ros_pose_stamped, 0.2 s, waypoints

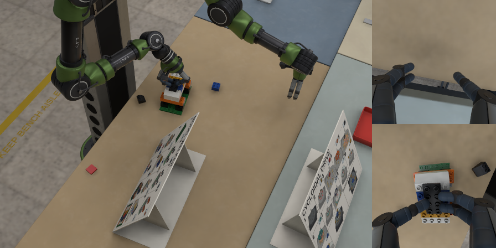R 222 46 108, 7 2 -100, -94 -34 -7, 15, tips 0 -16 129, 12 16 130, -12 16 130. L 627 320 113, 0 0 -100, -26 96 0, 76, tips 0 47 145, 12 -46 147, -12 -46 146. Base. Camera 940 -926 1536, -32 48 -82, 81 58 2
right_pose: {position: {x: 0.2221, y: 0.0463, z: 0.1085}, orientation: {x: -0.817, y: 0.576, z: -0.024, w: 0.029}}
right_gripper: {position: 0.0147}
right_thumb: {thumb_x: 0.0000, thumb_y: -0.0160, thumb_z: 0.1292}
right_index: {index_x: 0.0115, index_y: 0.0158, index_z: 0.1301}
right_middle: {middle_x: -0.0115, middle_y: 0.0157, middle_z: 0.1301}
left_pose: {position: {x: 0.6275, y: 0.3199, z: 0.1134}, orientation: {x: 0.133, y: -0.991, z: 0.000, w: 0.002}}
left_gripper: {position: 0.0765}
left_thumb: {thumb_x: 0.0000, thumb_y: 0.0473, thumb_z: 0.1454}
left_index: {index_x: 0.0115, index_y: -0.0464, index_z: 0.1466}
left_middle: {middle_x: -0.0115, middle_y: -0.0461, middle_z: 0.1464}
base: {forward: 0.0000, left: 0.0000, turn_left: 0.000}

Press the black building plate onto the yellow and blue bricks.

right_pose: {position: {x: 0.2218, y: 0.0463, z: 0.1083}, orientation: {x: -0.817, y: 0.576, z: -0.024, w: 0.028}}
right_gripper: {position: 0.0000}
right_thumb: {thumb_x: 0.0000, thumb_y: -0.0130, thumb_z: 0.1272}
right_index: {index_x: 0.0115, index_y: 0.0129, index_z: 0.1292}
right_middle: {middle_x: -0.0115, middle_y: 0.0120, middle_z: 0.1290}
left_pose: {position: {x: 0.6164, y: 0.3151, z: 0.1165}, orientation: {x: 0.111, y: -0.994, z: 0.000, w: 0.008}}
left_gripper: {position: 0.0763}
left_thumb: {thumb_x: 0.0000, thumb_y: 0.0468, thumb_z: 0.1446}
left_index: {index_x: 0.0115, index_y: -0.0463, index_z: 0.1467}
left_middle: {middle_x: -0.0115, middle_y: -0.0465, middle_z: 0.1464}
base: {forward: -0.0002, left: -0.0002, turn_left: 0.000}
